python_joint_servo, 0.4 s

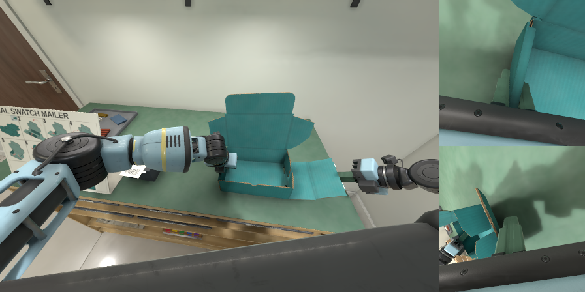R joints 76 103 -88 118 121 -29 -155, 367 -440 963, 52 45 -73, -40 -63 -67, 0. L joints 96 7 -102 88 60 -62 -106, 497 -78 908, 35 -23 -91, -30 -94 13, 9. Torso joints 486. Base. Head -7 46. Camera 134 -10 1410, 69 -8 -72, -12 -99 0
right.servo_j([1.322, 1.806, -1.528, 2.062, 2.107, -0.499, -2.698])
right.gripper.move(0.000)
left.servo_j([1.675, 0.120, -1.773, 1.533, 1.054, -1.082, -1.850])
left.gripper.move(0.009)
torso.move(0.486)
base.move(0.000, 0.000, 0.000)
head.move(-0.119, 0.799)

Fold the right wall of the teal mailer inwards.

right.servo_j([1.311, 1.801, -1.473, 2.104, 2.024, -0.507, -2.621])
right.gripper.move(0.012)
left.servo_j([1.698, 0.045, -1.818, 1.508, 1.005, -1.177, -1.814])
left.gripper.move(0.005)
